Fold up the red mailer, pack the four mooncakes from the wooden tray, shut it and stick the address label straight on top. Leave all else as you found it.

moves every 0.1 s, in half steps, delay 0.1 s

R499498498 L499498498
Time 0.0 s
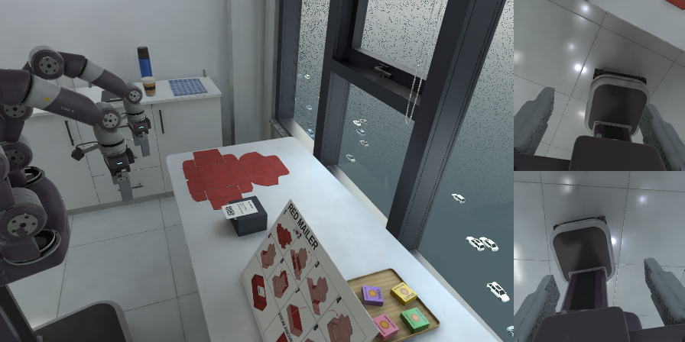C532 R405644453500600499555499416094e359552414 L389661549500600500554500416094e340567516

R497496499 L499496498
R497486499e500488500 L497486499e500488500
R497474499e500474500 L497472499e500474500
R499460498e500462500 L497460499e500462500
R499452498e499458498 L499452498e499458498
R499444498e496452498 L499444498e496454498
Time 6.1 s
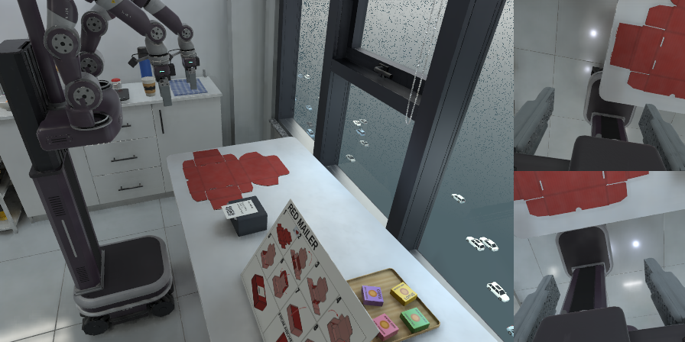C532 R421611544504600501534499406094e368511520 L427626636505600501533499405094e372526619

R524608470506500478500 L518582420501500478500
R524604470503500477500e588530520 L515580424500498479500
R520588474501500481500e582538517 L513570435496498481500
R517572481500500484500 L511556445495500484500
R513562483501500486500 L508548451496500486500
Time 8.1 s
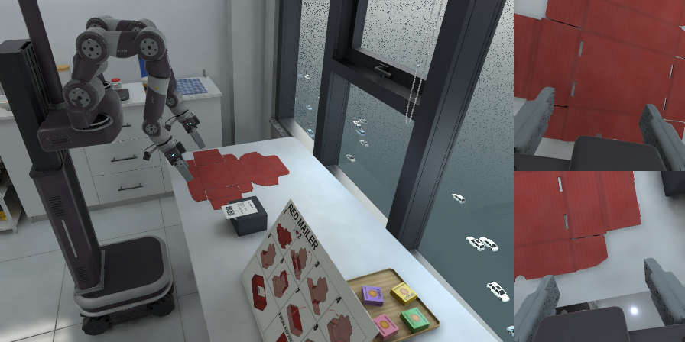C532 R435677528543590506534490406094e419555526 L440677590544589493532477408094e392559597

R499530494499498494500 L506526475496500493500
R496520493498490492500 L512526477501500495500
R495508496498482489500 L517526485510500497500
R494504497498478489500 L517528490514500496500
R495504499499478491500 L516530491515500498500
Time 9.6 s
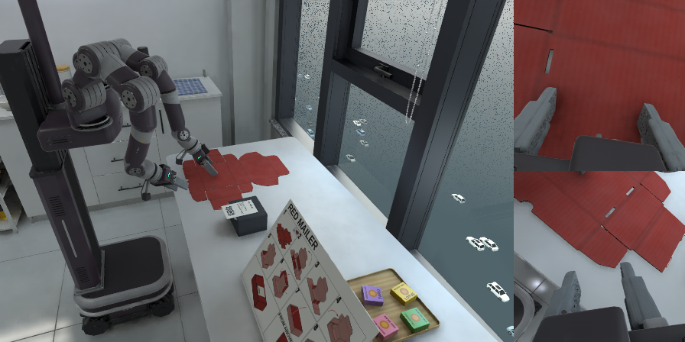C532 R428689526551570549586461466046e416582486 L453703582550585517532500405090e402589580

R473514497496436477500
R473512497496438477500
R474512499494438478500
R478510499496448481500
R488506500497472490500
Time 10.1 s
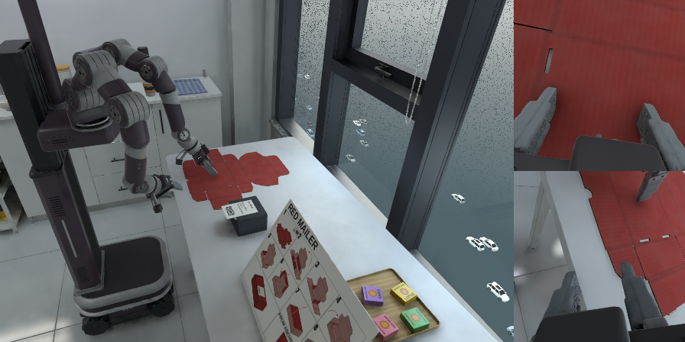C532 R421693525532563571580442516046e413588475 L453703582550585517532500405090e402589580

Re465496527 Le475512508
R497498502500500500500
hold
hold
hold
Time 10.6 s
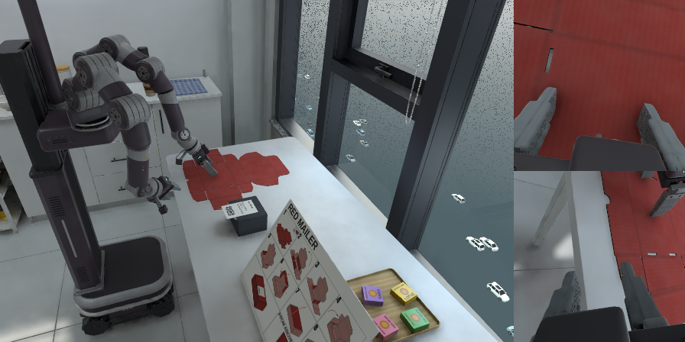C532 R420694525526562574574438526046e413589474 L452703582550585517532500405090e399590581

hold
R498498501
hold
R497496502 L497498502
hold
Re467492531
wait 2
L498500501
L498504501
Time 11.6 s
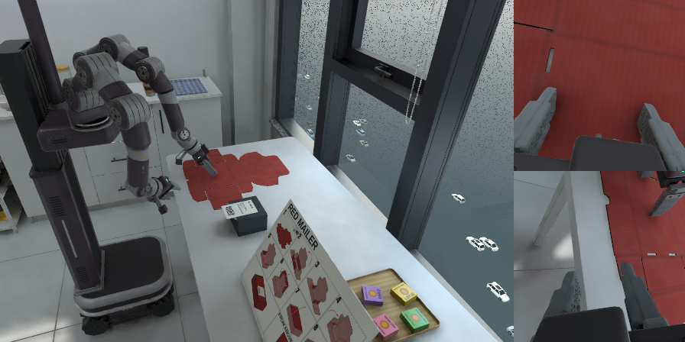C532 R420693525526562574574438526046e413589474 L452703582550585517532500405090e398590582

L498508501
L498510501
L490510503500500500500
L471510506
L449510509
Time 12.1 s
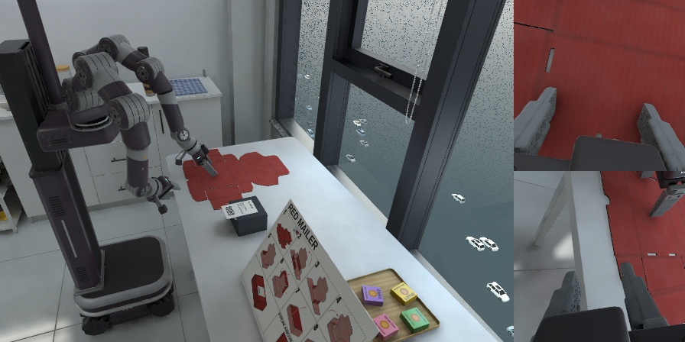C532 R420693525526562574574438526046e413589474 L452703582551584517532500405090e398591581

L436510510
L434510511499498503500
L439510510
L438510509
L439512510
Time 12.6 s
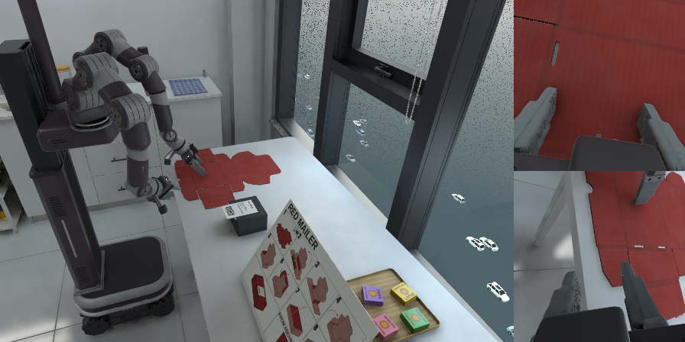C532 R420693525526562574574438526046e413589474 L439703583552584518532500405090e393588580

L437510511
L435510512499496505500
L437510511
L439510510
L436512510
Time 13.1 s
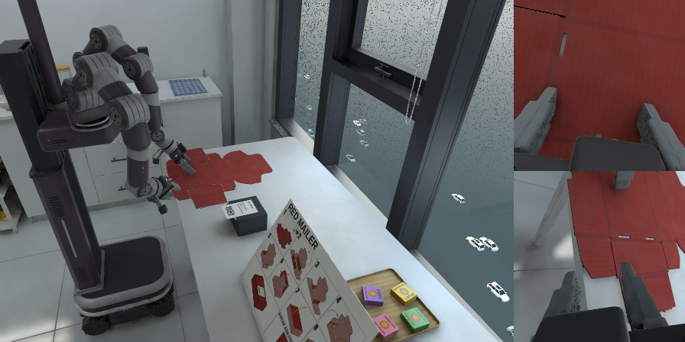C532 R420693525526562574574438526046e413589474 L426703585551584518533500406090e388586579

L437510511499498503500
L448510510
L466510509
hold
hold
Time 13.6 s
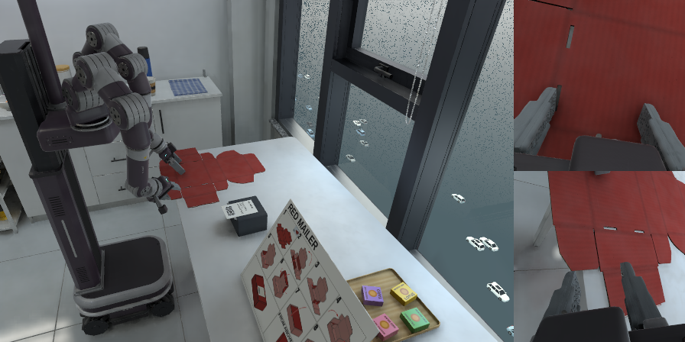C532 R420693525526562574574438526046e413589474 L416704586551584518534499406090e384586577

R485502523 L505486504488504507500
R471504542501500497500 L517466502472508512500
R465504551501498495500 L528468497458510511500
R468504544 L527484495452510512500
R469506542501500497500 L527496495450512513460e529496589
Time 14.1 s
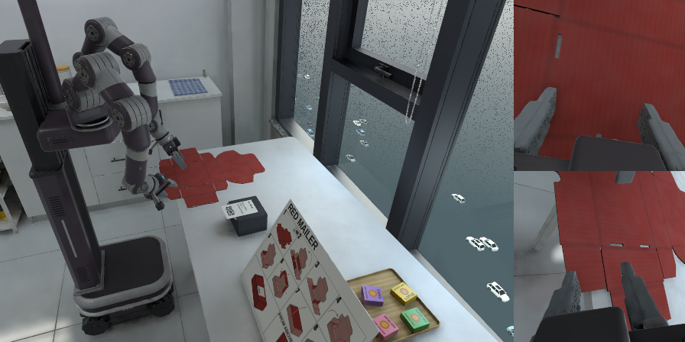C532 R414694533527561575573436526046e413591477 L420699585546589497530482406090e385579587

R470506543501500497500 L529498494448514514460e553506587
R469506546501500495500 L528498493443516517460e564520590
R467506550 L531500493438516518460e566536596
R465508551502500496500 L527502495440514517460
R472516551 L523508496453512514487
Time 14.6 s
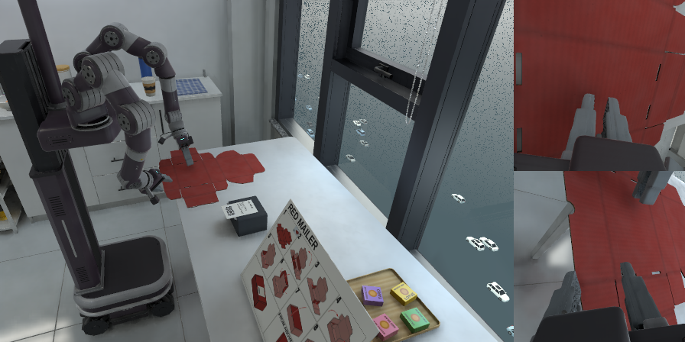C532 R406696544528559575571434525046e413597485 L428699583531581450524443422000e397582610

R482526552501498497500 L519514496468508509500
R494532552 L514520496484504505500
R503532549 L508520498494502501500
R513530546502502499500
R516522539 L498502501499500498500
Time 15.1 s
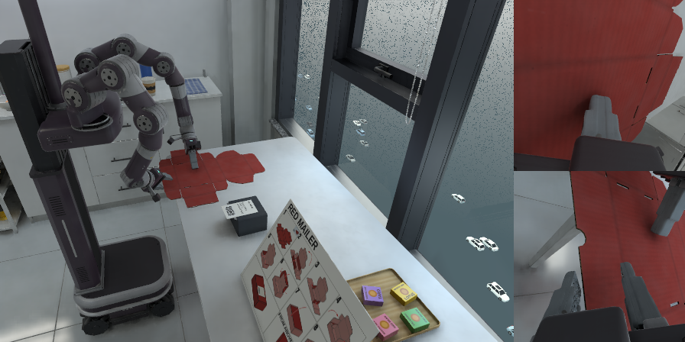C532 R404704557528559576570433526046e417607504 L432703582523571434524430433000e402595619

R510512524
R502502508
L499498498
hold
hold
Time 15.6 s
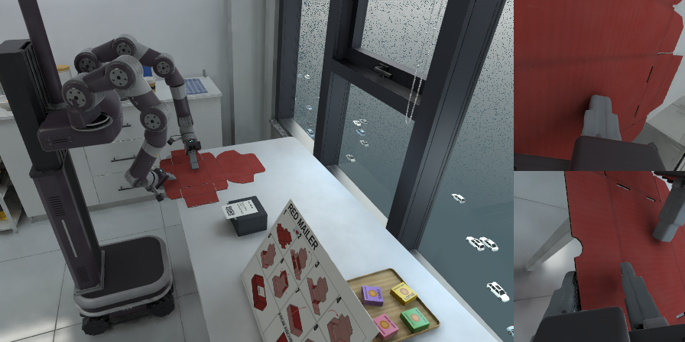C532 R406706561529558576570433525046e418610515 L433703582524571434524429433000e402595619

hold
L498502501
L498508501
L498512501
L498516501
L498516501
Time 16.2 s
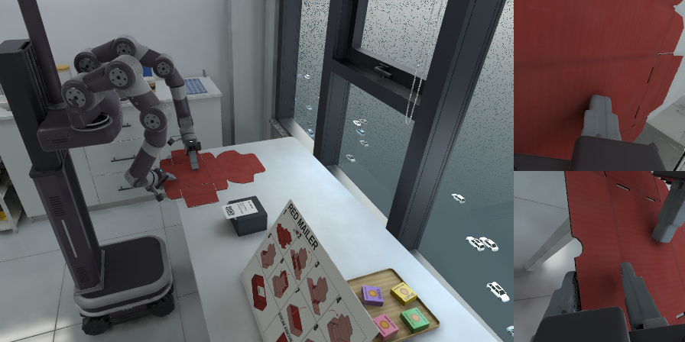C532 R406706561529558576570433525046e418610515 L433704582524570433523429434000e402596619

hold
hold
R508480505
R514462508 L497516499
R521452508
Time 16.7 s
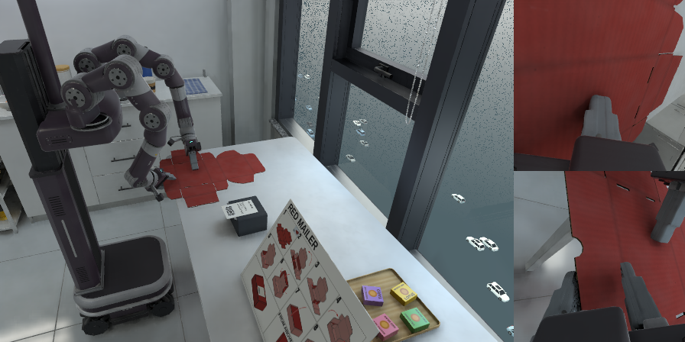C532 R406704561529559576570433525046e419606517 L433704582524570433523428434000e402597620

R527450510 L497516499
R531450510
R536454509
R541462511
R545470513
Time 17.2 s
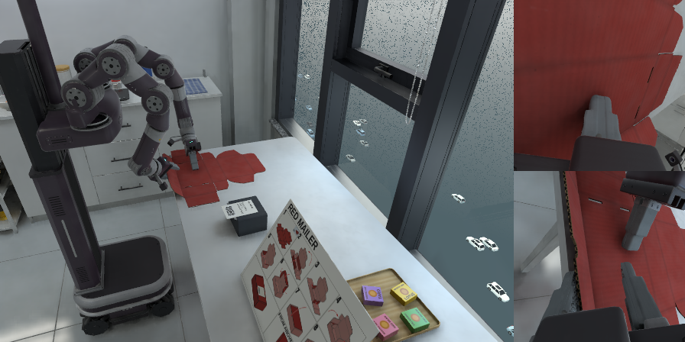C532 R411693563529559576570434525046e421595519 L433704582525569432523428435000e402597620

R551480516
R555492519
R555508519
R550518517
R534512510
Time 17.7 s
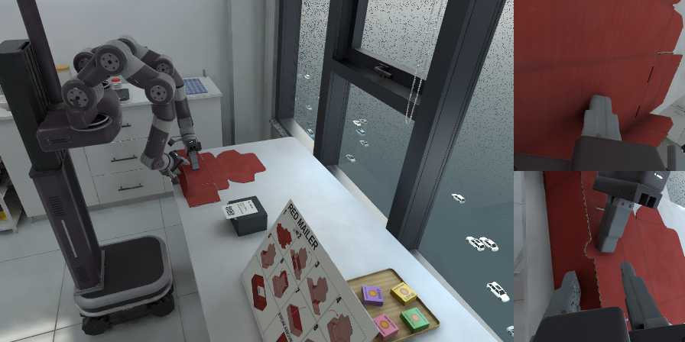C532 R423691567528559576571434525046e423590524 L433704582525569433523428435000e402597620

R514502504
R496492498496502505500
R477488493490504515500
R467496491482504532500
R465506495475504545500
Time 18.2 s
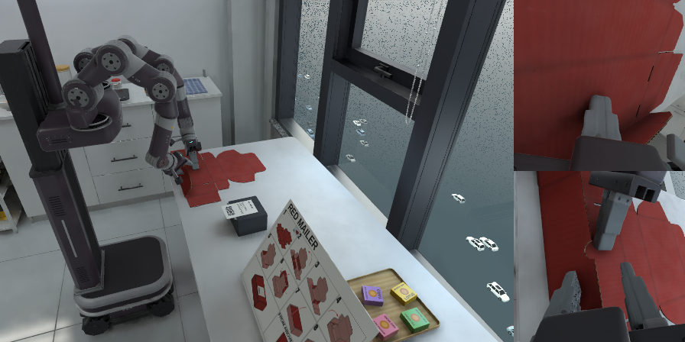C532 R422691566524565572576441527045e424585527 L433704582525569433523428435000e402597620

R471512498472506551500
R474516499471506554500
R479526500471504554500
R487530501471502549500
R496522500479500531500
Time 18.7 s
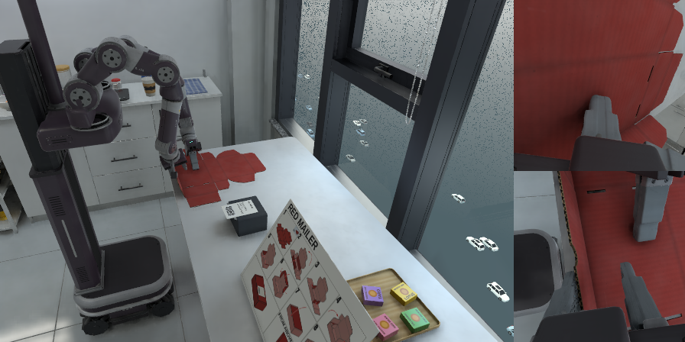C532 R416695566495583555593484533046e427578535 L433704582525569433523428435000e402597620

R499508498491500512460
R500502500498500501460
R503502501500500500471
hold
hold
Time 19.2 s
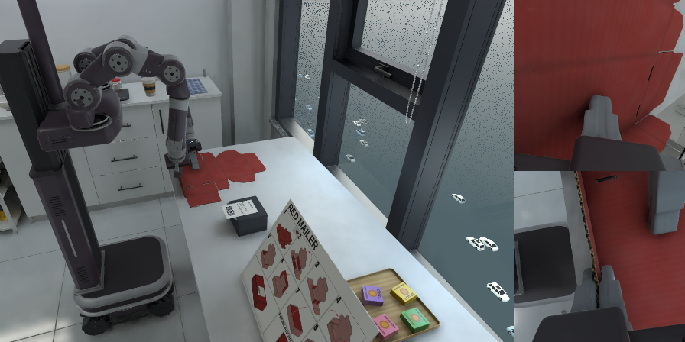C532 R415698565483587547594500534007e429578539 L433704582525569433523428435000e402597620

hold
L479492524
L464468549
R500500500 L453448562
L452440561
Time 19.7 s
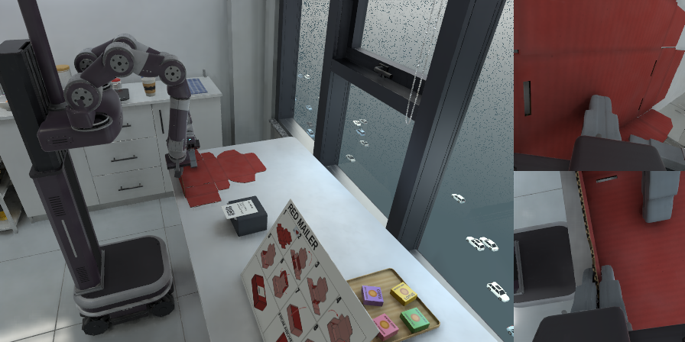C532 R416698565482587547594501534007e429578539 L430702587525570433524429434000e401593624

L432438554
L414438548
L399450541
L391470532499500503500
L388498519499498503500
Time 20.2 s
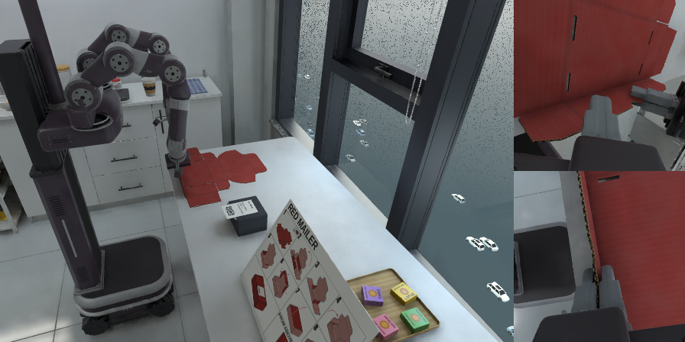C532 R415698565483587547594500534007e429578539 L412687601525571434524429433000e392577638

L397524507500498500500
L435552496
L479566492
L523552503
L550524515501500502500
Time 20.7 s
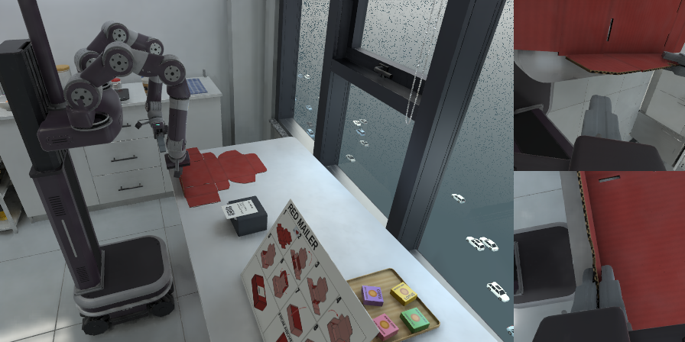C532 R415698565483587547594500534007e429578539 L393695603526570434525429434000e384585647

L563506509
L569500494
L569498480
L564498467
L548498456
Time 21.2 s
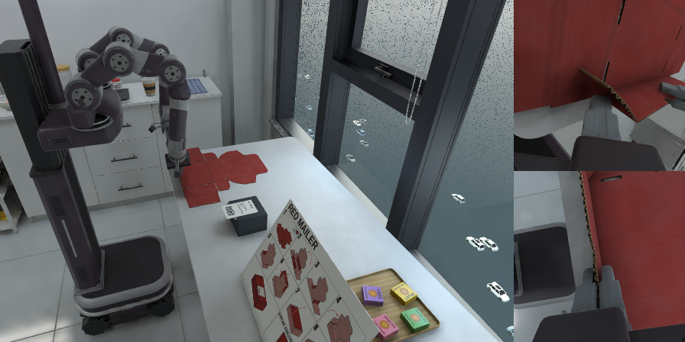C532 R416698565483587547594500533007e429578539 L409698603525571434525429434000e392588641

L527498447
L498498441
L473498442
L473498462
hold
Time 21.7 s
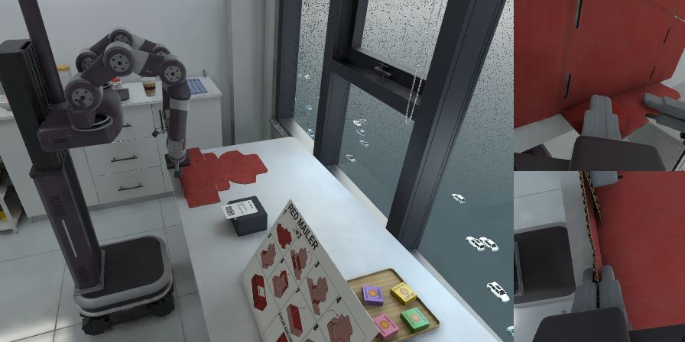C532 R415698565482587547594501535007e429578539 L413698589526571434525430434000e397588627

hold
hold
hold
R504500502501504497500 L500466512
R502500503 L507434528
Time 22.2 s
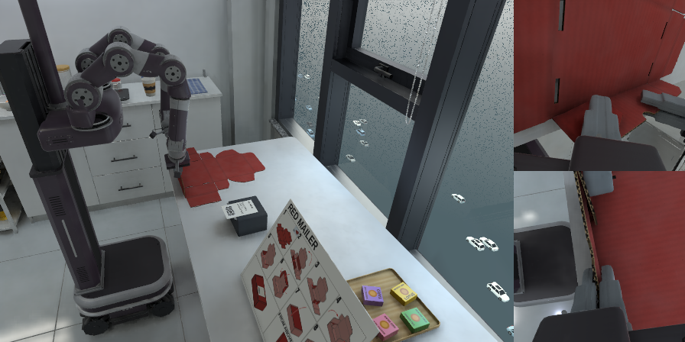C532 R415698565482586547594501535007e430578539 L412697588526571434525430434000e397588627

R490496506 L515432554494500501500
R476490510500502500500 L521454576490498503500
R462484515 L526476596486496504500
R455482517 L527492609484494505500
R450480518 L526502615482494506500
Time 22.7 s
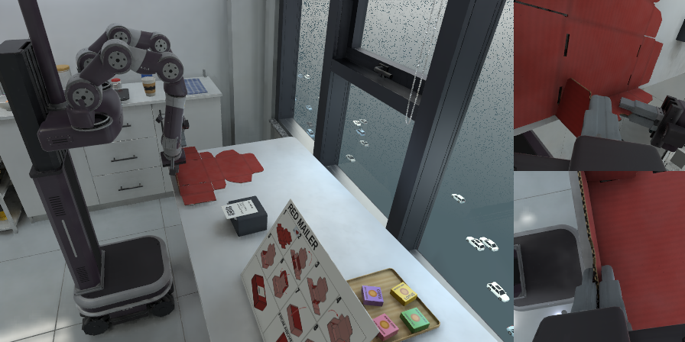C532 R410696567484587547594499533007e427576541 L418685606526566430528425440000e393578640

R448478519501502502500 L527504617482494506500
R447480517 L526504615484492505500
R449478516 L525504613484492505500
R453464514 L525512601487494505500
R458446511 L524524581489494504500
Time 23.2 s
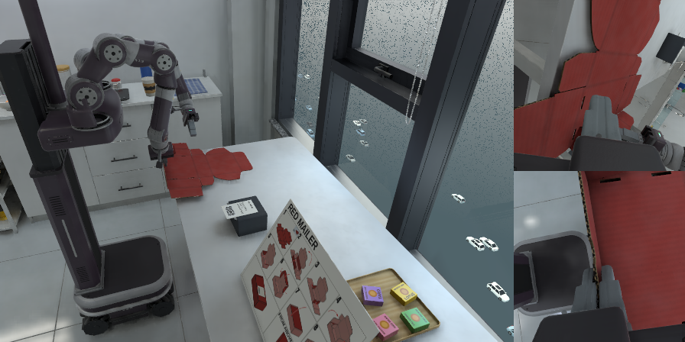C532 R397690572485587547595500532007e418572550 L425686636528556422535418454000e386590659

R470420504501500502500 L519540544
R479398496 L515552514
R484388493 L515554498
R487390494 L516554491
R489416497 L520544474501502495500
